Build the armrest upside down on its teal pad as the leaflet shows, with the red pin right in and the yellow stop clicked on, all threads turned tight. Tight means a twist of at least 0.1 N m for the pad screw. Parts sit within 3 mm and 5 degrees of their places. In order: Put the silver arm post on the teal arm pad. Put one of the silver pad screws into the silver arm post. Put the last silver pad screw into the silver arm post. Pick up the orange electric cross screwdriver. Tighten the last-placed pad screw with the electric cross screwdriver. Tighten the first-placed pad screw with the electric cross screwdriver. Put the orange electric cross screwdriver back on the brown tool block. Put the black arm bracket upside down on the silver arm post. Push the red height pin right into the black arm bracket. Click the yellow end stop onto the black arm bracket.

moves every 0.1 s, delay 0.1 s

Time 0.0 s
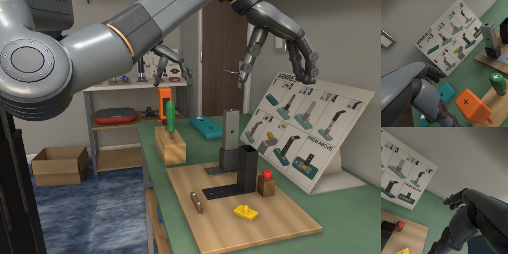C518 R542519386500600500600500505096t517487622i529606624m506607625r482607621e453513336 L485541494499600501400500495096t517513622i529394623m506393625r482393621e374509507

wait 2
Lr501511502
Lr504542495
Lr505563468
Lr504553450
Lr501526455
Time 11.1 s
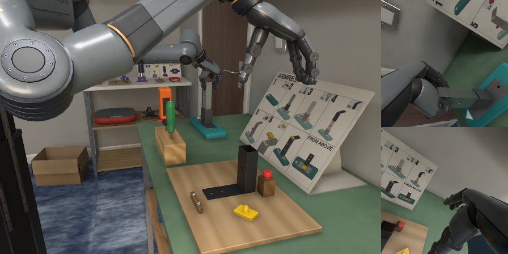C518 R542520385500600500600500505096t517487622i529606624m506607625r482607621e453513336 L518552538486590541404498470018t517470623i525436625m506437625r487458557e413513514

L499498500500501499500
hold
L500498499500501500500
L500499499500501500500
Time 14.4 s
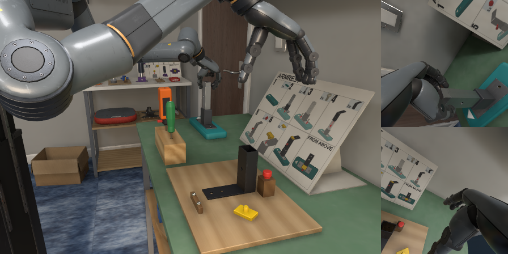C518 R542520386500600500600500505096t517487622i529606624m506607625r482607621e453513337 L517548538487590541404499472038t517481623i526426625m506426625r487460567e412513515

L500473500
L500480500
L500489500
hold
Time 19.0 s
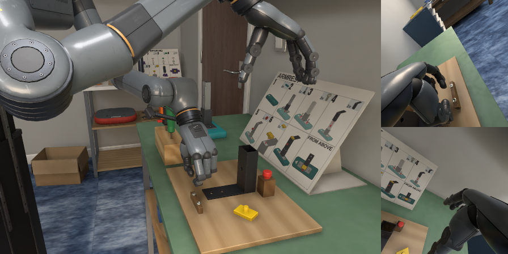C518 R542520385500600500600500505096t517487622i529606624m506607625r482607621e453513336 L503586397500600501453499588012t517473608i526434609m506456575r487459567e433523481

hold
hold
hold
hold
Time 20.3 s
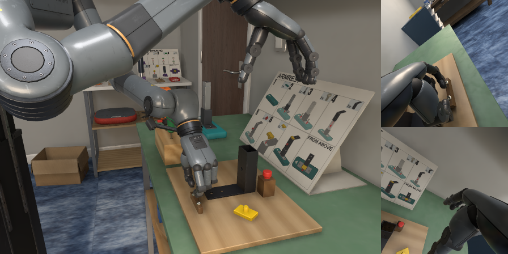C518 R542520385500600500600500505096t517487622i529606624m506607625r482607621e453513337 L504591398500600500453500588012t517473608i526434609m506456575r487459567e433523480

L500506500
L500505500
L500505500
L500506500
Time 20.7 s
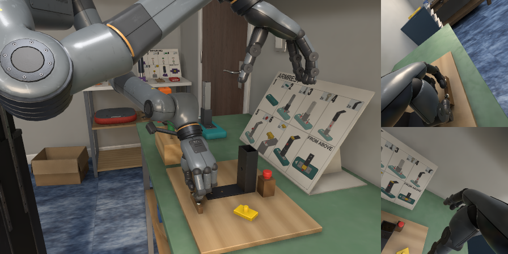C518 R542519386500600500600500505096t517487622i529606624m506607625r482607621e453513337 L504594398501600500454500589012t517473608i526434609m506456575r487459567e434523480

L499506500
L500500500
hold
L500500500
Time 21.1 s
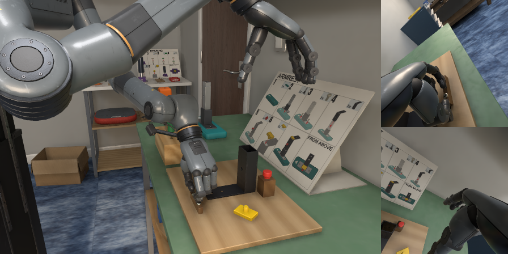C518 R542519386500600500600500505096t517487622i529606624m506607625r482607621e453513337 L504594398501600500454500589012t517473607i526434609m506456575r487459567e434523479

hold
hold
hold
Lt500498500i500502500
Lt500495500i500505500
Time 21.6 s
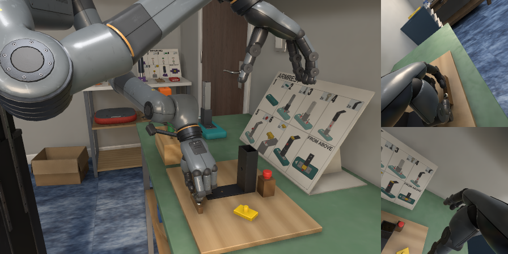C518 R542519386500600500600500505096t517487622i529606624m506607625r482607621e453513337 L504594398501600500454500589012t517473608i526434609m506456575r487459567e434523479

hold
Li500505500
Li500505500
Li500505500
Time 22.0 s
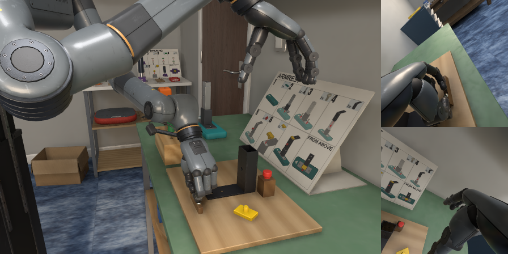C518 R542519385500600500600500505096t517487622i529606624m506607625r482607621e453513337 L504594398501600500454500589004t517468608i525440609m506456575r487459567e434523479

Lt500499500i500505500
Lt500497500i500505500
Lt500497500i500505500
L500500500t500496500i500505500
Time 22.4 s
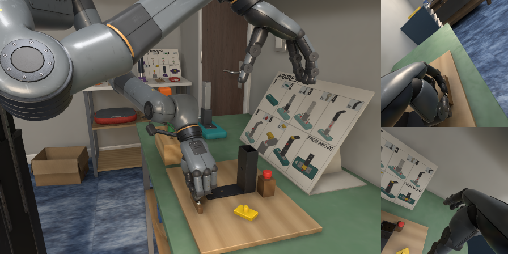C518 R542519386500600500600500505096t517487622i529606624m506607625r482607621e453513337 L504594398501600500454500589000t517467608i525445609m506456575r487459567e434523479

Lt500499499i500501499m500500499
Lt501497498i500503497m500500498r500500498
Lm500500497r500500497
Lt501495498i500505497m500500497
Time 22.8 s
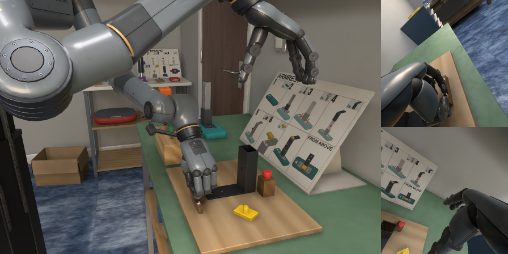C518 R542520386500600500600500505096t517487622i529606624m506607625r482607621e453513337 L504594398501600500454500589000t517466607i525446609m506456574r487459565e434523479

Lm500500497r500500497
L500501500t501494498i500506497m500500497r500500497
Li499507497m500500497
Lt501493498m500500497r500500497
hold
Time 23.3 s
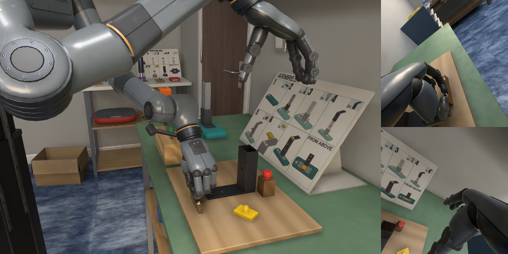C518 R542519386500600500600500505096t517487622i529606624m506607625r482607621e453513337 L504594398501600500454500589000t517466607i525446609m506456569r487459561e434523479

Lt501492497i499507496m500500497r500500497
hold
L500500500
Lt502492497m500500497r500499498
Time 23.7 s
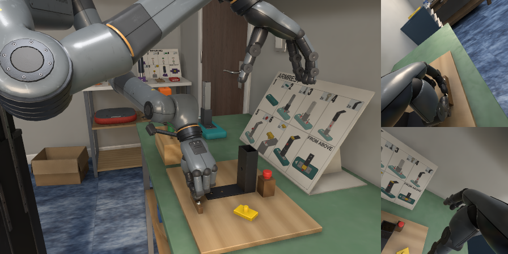C518 R542519386500600500600500505096t517487622i529606624m506607625r482607621e453513337 L504594398501600500454500589000t516466608i525446609m506456566r487459558e434523479

L500499500t502493497
L500496501t502496498i500504497m500499498
L500492501i500504498m500499500r500499500
L500485501m500500502r500499501
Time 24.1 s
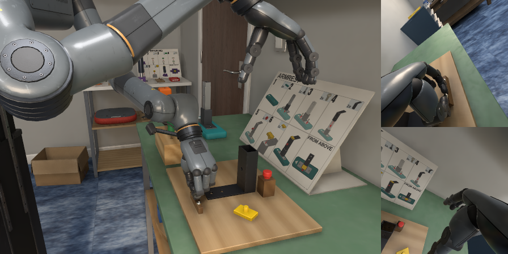C518 R542520385500600500600500505096t517487622i529606624m506607625r482607621e453513337 L504593398501600500454500589000t517466608i525446609m506455564r487458557e433523480

L498478501r500500502
L491476507m500501502
L481478516
L471482525
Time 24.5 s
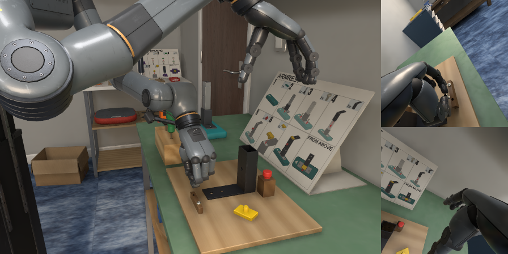C518 R542520385500600501600500505096t517487622i529606624m506607625r482607621e453513337 L501584400501600500454500589000t517466608i525446609m506456566r487458558e429523486

L463487532i500505497
L459490536t502494498m500499499r500499499
L460490537500500501500i500506496m500499498
L461490538t502493497i500507496r500499498
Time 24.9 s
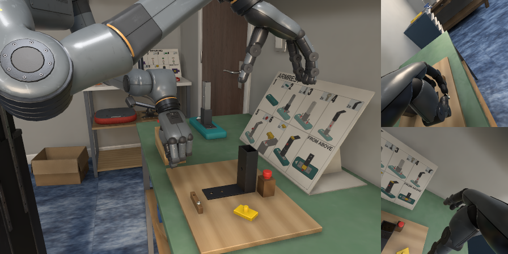C518 R542519386500600501600500505096t517487622i529606624m506607625r482607621e453513337 L485578413501600500454501589000t517466608i525446609m506456566r487458558e413521501

L462491539t501492496
L464492541m500500499
L465492543
L467492545500499500500
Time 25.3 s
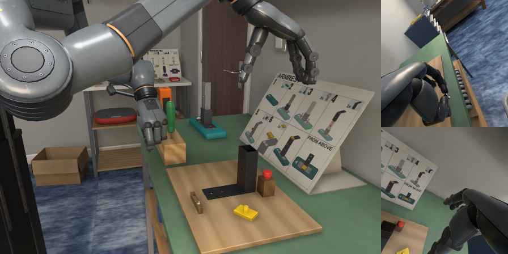C518 R542520385500600501600500505096t517487622i529606624m506607625r482607621e453513337 L469573430501600500454500589000t516466608i525446609m506455564r486457557e397510517

L469492546
L472493548500498500500
L475494550501497501500
L480495552501493501500
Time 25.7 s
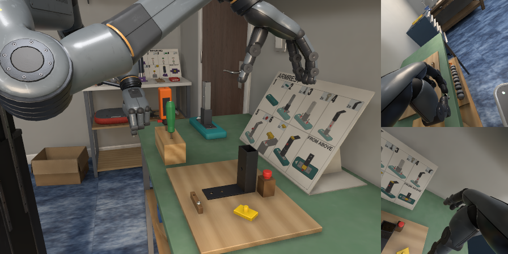C518 R542519386500600501600500505096t517487622i529606624m506607625r482607621e453513337 L455570449501600499452501588000t516466608i525446610m506455564r486457557e385489531

L484496554500489500500e476446515
L489497555500486500500e476453507
L493499557501484500500e479460502
L500500557501482500500
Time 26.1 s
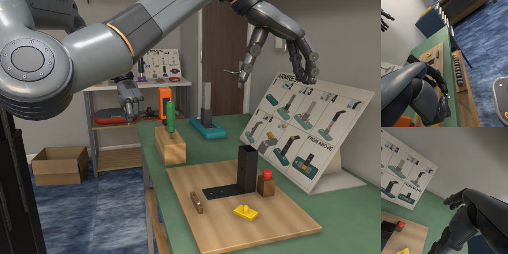C518 R542520386500600500600500505096t517487622i529606624m506607625r482607621e453513337 L449567472500600499438501579000t516466608i525446609m506455564r486457557e376468535

L506501557501482500500
L512503556501482500500
L518504555501482500500t503493497i499508495
L523505552500482500500
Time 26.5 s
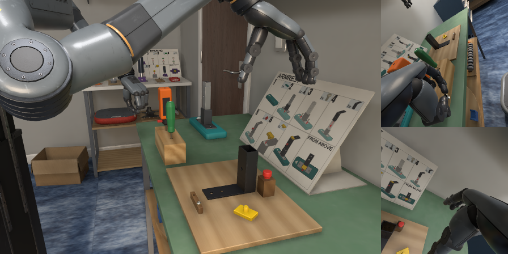C518 R542519386500600500600500505096t517487622i529606624m506607625r482607621e453513337 L452568495500600499420500560000t516466608i525446609m506455564r486457557e373460536

L527506549500483500500
L531507546501483500500
L534508543501482500500
L536508540500482500500
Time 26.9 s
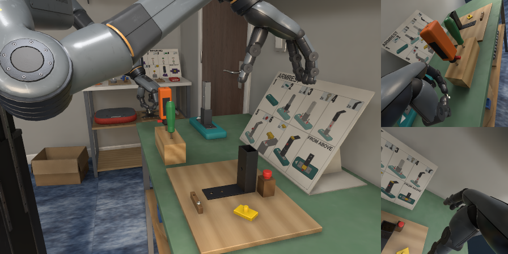C518 R542519386500600500600500505096t517487622i529606624m506607625r482607621e453513337 L464571515500600500408500538000t517466608i525446609m506455564r486457557e376466536

L538509538500483500500
L539510536500483500500
L541510534500483500500
L542510532500483500500
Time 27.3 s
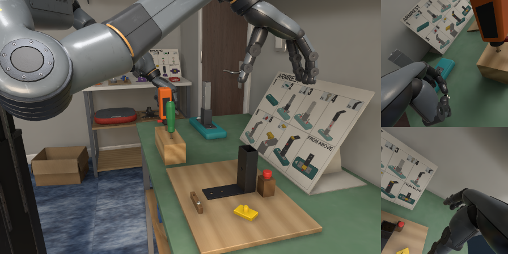C518 R542519386500600500600500505096t517487622i529606624m506607625r482607621e453513337 L480575532500600499401500513000t517466608i525446609m506455564r486457557e384480535

L544510531501483500500
L545511529501483501500
L545512527500483501500
L542513524501484500500
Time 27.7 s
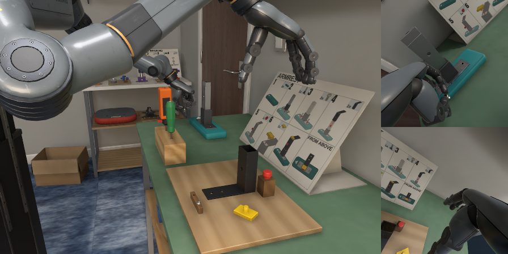C518 R542519386500600500600500505096t517487622i529606624m506607625r482607621e453513336 L499579546499600499401499488000t517466608i525446609m506455564r486457557e398495531

L536515520501487500500
L524515512501491500500
L511513505
L502509501
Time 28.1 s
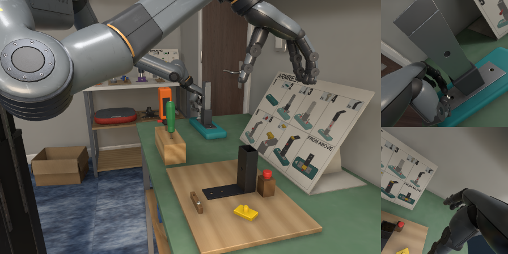C518 R542520386500600500600500505096t517487622i529606624m506607625r482607621e453513336 L512585554499600499404498471000t517466608i525446609m506455564r486457557e410503526

hold
hold
Lt502493497i499507496
Lt502496498i500504497
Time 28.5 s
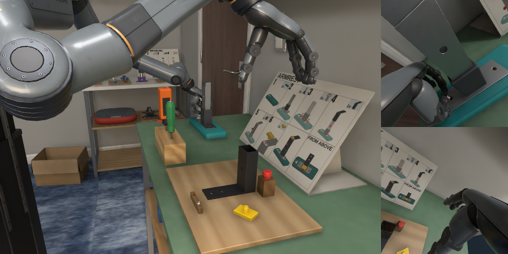C518 R542519386500600500600500505096t517487622i529606624m506607625r482607621e453513336 L512587555499600500404499471000t517466608i525446609m506455564r486457557e410504525

L501501500m500500501r500501501
L502502501m500500502r500501502
L503504501i500504498
L502504500
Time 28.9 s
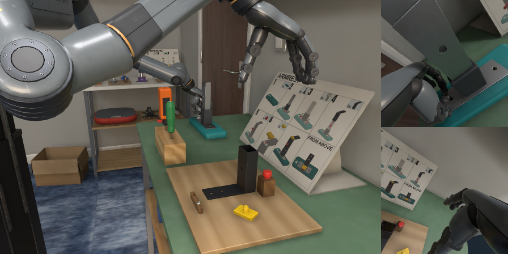C518 R542519386500600500600500505096t517487622i529606624m506607625r482607621e453513337 L513587555499600500404499471000t518467608i525446609m506455565r487458558e412504525

L501502500
L500501500
Lm500501501r500500501
hold
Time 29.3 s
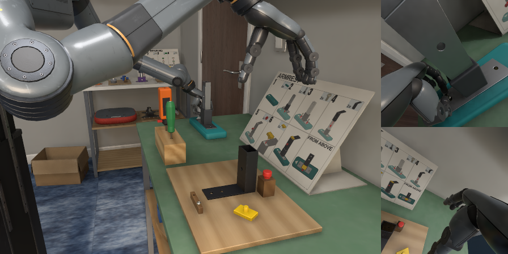C518 R542519386500600500600500505096t517487622i529606624m506607625r482607621e453513337 L513588555499600500404499471000t518467608i525446609m506456566r487458559e412504524

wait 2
L500501499
L499503499
L499504499
L500504500
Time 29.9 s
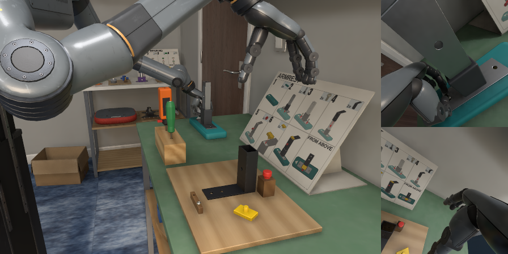C518 R542519386500600500600500505096t517487622i529606624m506607625r482607621e453513337 L513589555499600500404499471000t518467608i525446609m506456566r487458559e412505524

L500504500
L500504500
L500504500
L500504500
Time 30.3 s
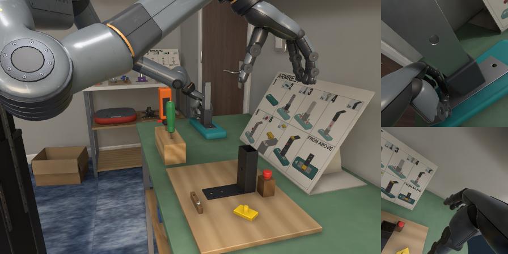C518 R542519386500600500600500505096t517487622i529606624m506607625r482607621e453513337 L513591555499600500404499471000t518467608i525446609m506456566r487458559e413505523

L500500500t500495498
Lr500500499
Lm500500499
hold
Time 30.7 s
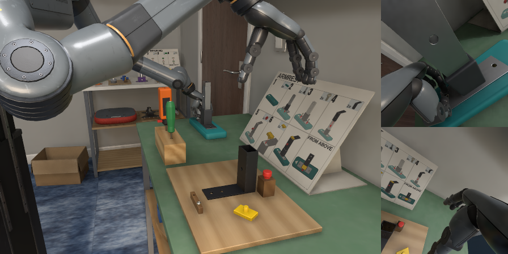C518 R542520386500600500600500505096t517487622i529606624m506607625r482607621e453513337 L513591555499600500404499471000t518467608i525446609m506456566r487458558e413505523

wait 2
Lt500497499i500502499
Lt500499500i500501500
Lt500501500i500499500
Lt500502500i500498500
L500500500t500503500i500497500
Lt500505500i501492500m500500503r500501502
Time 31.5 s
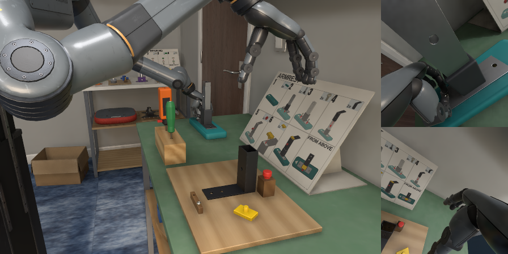C518 R542520386500600500600500505096t517487622i529606624m506607625r482607621e453513336 L513591555499600500404499471002t518468608i525445609m506456565r487458558e413505523

Lt500508501i501489500m500500506r500501505
Lt500505500m500500506r500501506
Lt500502500m500500506r500501505
Lr500501504
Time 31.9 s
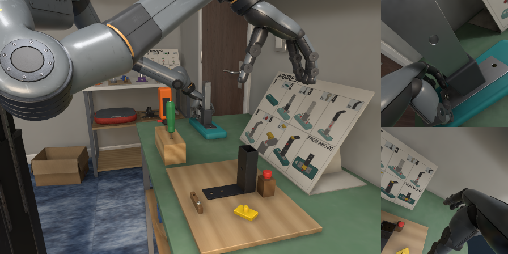C518 R542519386500600500600500505096t517487622i529606624m506607625r482607621e453513337 L513591555499600500404499471013t518474608i526434609m506456572r487459564e413505523

Lm500500503r500500502
hold
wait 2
L500497500
L500492500
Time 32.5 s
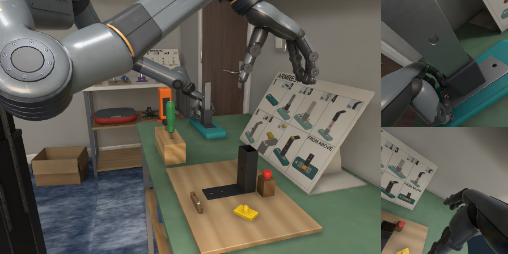C518 R542519386500600500600500505096t517487622i529606624m506607625r482607621e453513337 L513591555499600500404499471013t518474608i526434609m506456575r487460566e413505523

L499483502
L499472504
L499466511
L499469524
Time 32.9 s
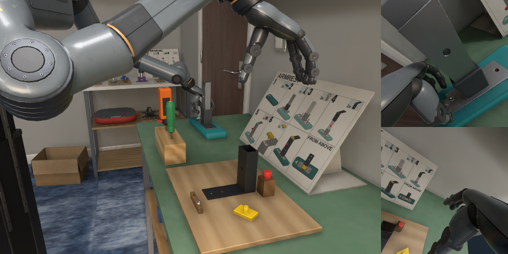C518 R542520386500600500600500505096t517487622i529606624m506607625r482607621e453513337 L513582556499600500404499471013t518474608i526434609m506456575r487460566e409501528

L499479537
L499492545
L499503548
L499509549
